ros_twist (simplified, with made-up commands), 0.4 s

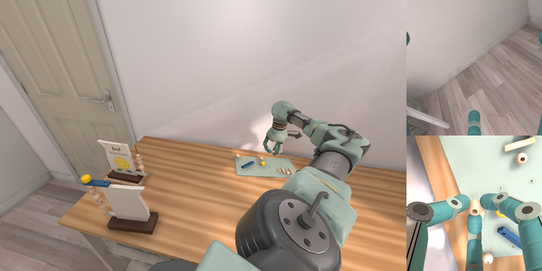R 122 -806 864, -4 -12 -99, 29 95 -12, 15, tips 0 -15 147, 14 8 147, -14 9 147. L 379 486 1234, 97 4 -25, 6 -100 4, 142, tips 0 82 147, 71 -41 147, -71 -41 147. Base. Head -56 33. Camera 71 -75 1372, 47 -70 -54, -83 -56 0

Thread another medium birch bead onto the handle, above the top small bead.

right_twist: {linear: {x: 0.165, y: 0.164, z: 0.069}, angular: {x: -0.01, y: -0.01, z: 0.50}}
right_gripper: {position: 0.001}
right_thumb: {thumb_x: 0.000, thumb_y: 0.000, thumb_z: 0.000}
right_index: {index_x: 0.000, index_y: 0.000, index_z: 0.000}
right_middle: {middle_x: 0.000, middle_y: 0.000, middle_z: 0.000}
left_twist: {linear: {x: 0.000, y: 0.001, z: 0.000}, angular: {x: 0.00, y: 0.00, z: 0.00}}
left_gripper: {position: 0.142}
left_thumb: {thumb_x: 0.000, thumb_y: 0.000, thumb_z: 0.000}
left_index: {index_x: 0.000, index_y: 0.000, index_z: 0.000}
left_middle: {middle_x: 0.000, middle_y: 0.000, middle_z: 0.000}
cmd_vel: {linear: {x: 0.000, y: 0.000}, angular: {z: 0.000}}
head: {pan: 0.00, tilt: 0.00}
